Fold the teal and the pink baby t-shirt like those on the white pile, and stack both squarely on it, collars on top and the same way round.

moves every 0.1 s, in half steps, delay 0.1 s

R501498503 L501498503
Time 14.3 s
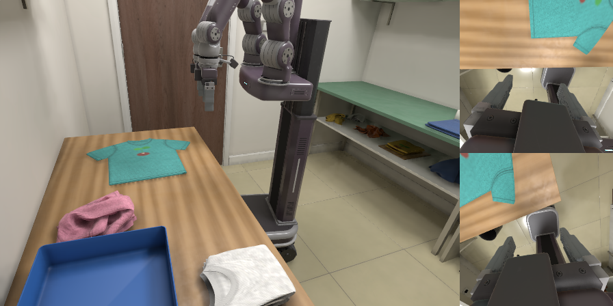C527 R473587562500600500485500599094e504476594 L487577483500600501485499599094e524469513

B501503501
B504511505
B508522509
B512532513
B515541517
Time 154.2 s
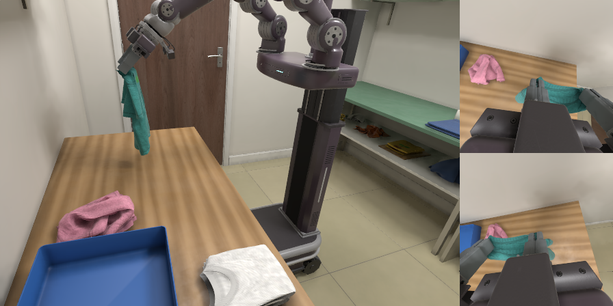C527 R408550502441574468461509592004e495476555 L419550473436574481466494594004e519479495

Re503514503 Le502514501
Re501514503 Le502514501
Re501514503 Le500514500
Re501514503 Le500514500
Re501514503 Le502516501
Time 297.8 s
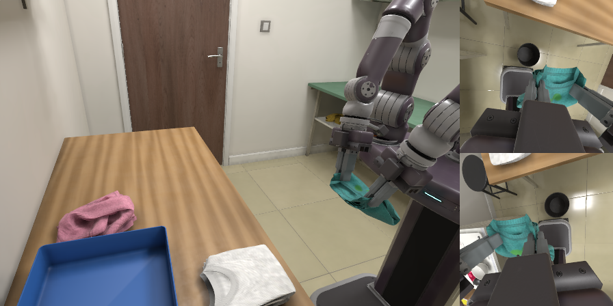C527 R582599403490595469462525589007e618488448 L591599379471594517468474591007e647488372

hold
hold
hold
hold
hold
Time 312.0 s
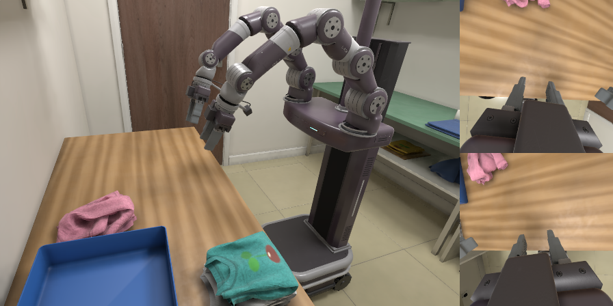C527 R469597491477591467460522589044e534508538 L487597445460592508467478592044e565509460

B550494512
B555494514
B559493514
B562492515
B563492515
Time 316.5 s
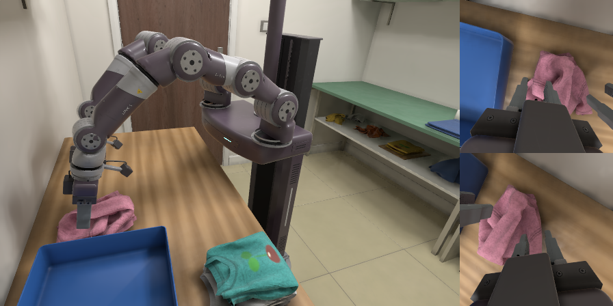C527 R403626415493593465412511546035e445530477 L418625383481598491464501593035e478529416

L502498501
hold
R499500502 L500500500
R499500502
hold
hold
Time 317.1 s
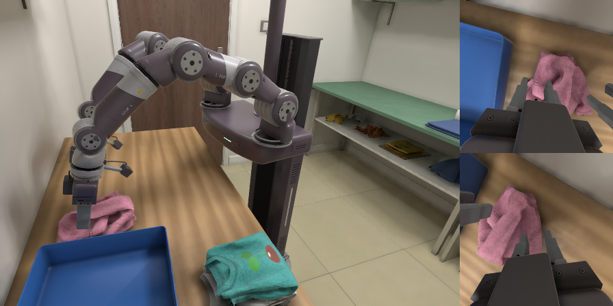C527 R403627415493593465412511546035e444531477 L418625383481598491464501593035e478529416

R497510497502502494500 L496510498499502497500
R492520492506504492500 L490522498502504494500
R491524490508504490500 L490528498502506494500
R495524491508502490500 L493526497502506494500
R497522497508502492500 L496522500502504494500
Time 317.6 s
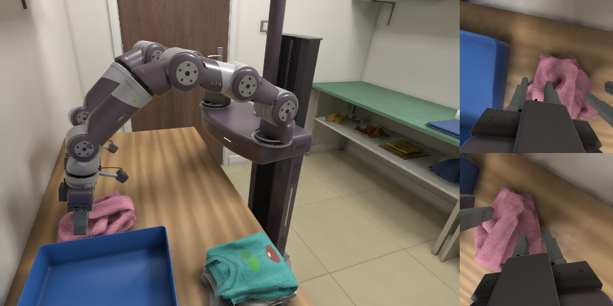C527 R402631413499595470414514549035e442537475 L416630382484599493467501594035e476534415

R498518499506504492500 L499520502502504496500
R500520500504502495500 L499520502501502498500
R502522501 L502520501
R501518503 L502514501
R501512503498500499493 L502510501500500500493
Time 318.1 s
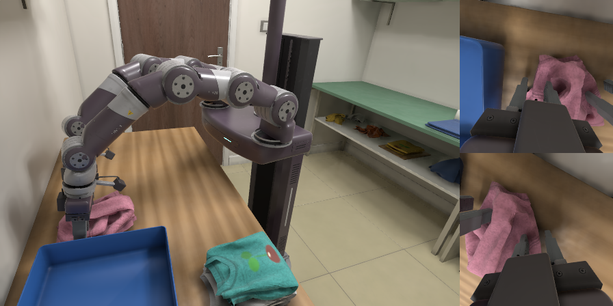C527 R401637413503596474415516550035e440547473 L415636382487599495469501595035e474541414

R504506502 L501504503
R504504500500500500495 L501500503500500500494
R507504499 L501498503
R507502499500500500494 L501498503500500500490
R510504496 L500498504500500500490
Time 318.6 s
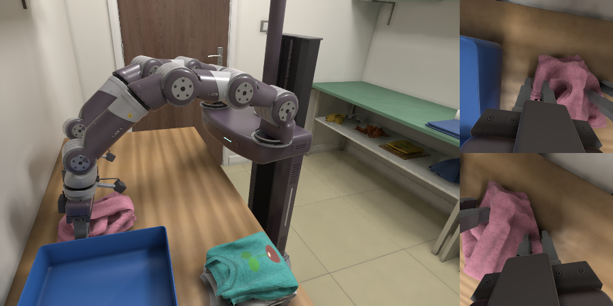C527 R402639412503596474415516550018e440548472 L415638382487599495469501595013e473543414

R510502496500500500491 L500498504499500502497
R510502496498500499491
R508502497498500499495 L501498503500500500495
R507502499 L501498503500500500495
R506502500
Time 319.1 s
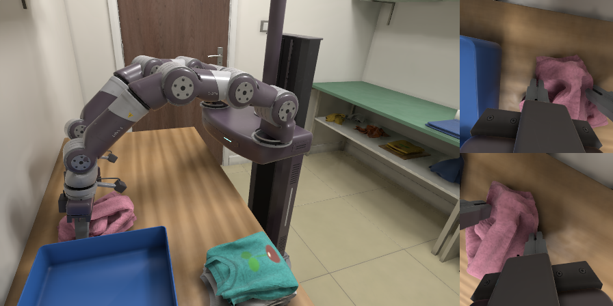C527 R403639411503596473415517550003e441548472 L415638382487599495469501595003e473542414

hold
L501498503
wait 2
R500486504500494504500 L501486503498510499500
R501470509501486509500 L501472503496518500500
R499460513501484509500 L503462503496522500500
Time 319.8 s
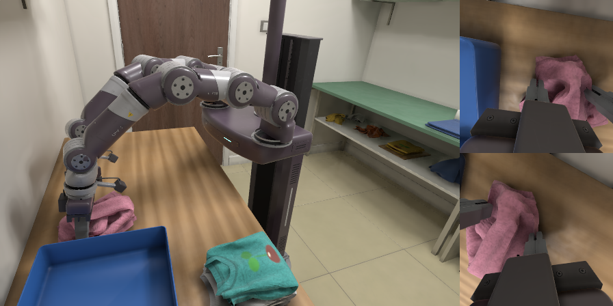C527 R404638411502596473414516549003e442547472 L415637383487599495471501596003e473542414

R500458515499484508500 L507460505497522501500
R498456514498484510500 L507462505497522501500
R498456514501484509500 L507462505496522500500
R499456517501484509500 L506458507496520500500
R500456520501484509500 L508456508496520500500
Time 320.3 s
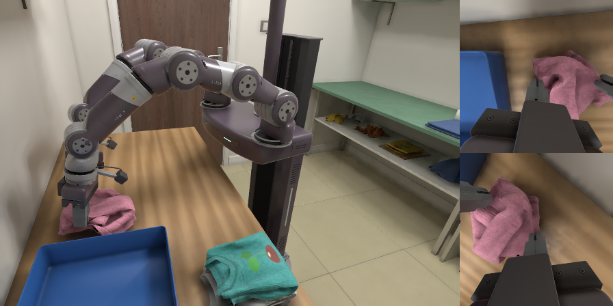C527 R403627414498596473407508535003e444535475 L416627383484599494492505600003e476533416

R502454522502484512500 L509456510493522501500
R501452524501482513500 L510454513491524505500
R504448528502480516500 L513450516490524504500
R507448531503480514500 L516448520490524504500
R508448534503482514500 L518448525490524504500
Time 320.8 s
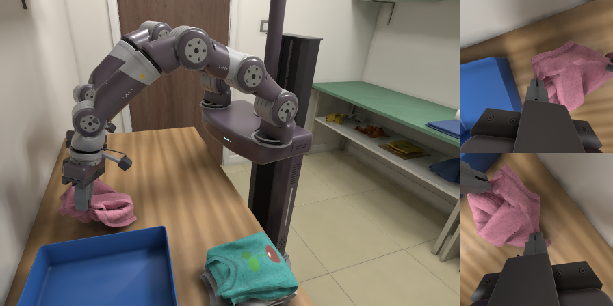C527 R403615420491596472402496519003e448522480 L418615386480598490513512598003e481521420

R509448536503482514500 L519446527491524505500
R510446539502482516500 L520444530491524505500
R512446540502480516500 L524446532490524504500
R514446540505480515500 L525446534490524504500
R514444540505482515500 L525444534490524504500
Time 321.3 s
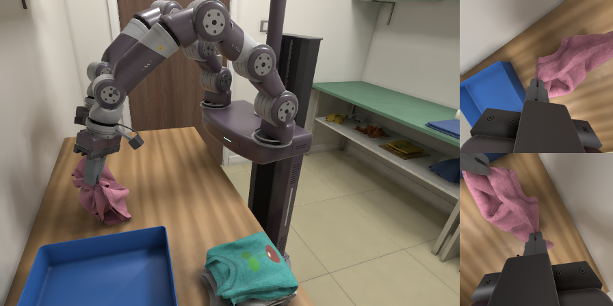C527 R406600430482594471402481501003e455508490 L423601393472595486534523591003e491507427

R514446538503482514500 L526444532490524504500
R515446537503482514500 L524446532491524505500
R517448537504484517500 L526448532490522504500
R519448538504486517500 L528448531487518505500
R521448537504488517500 L527446533484516506500
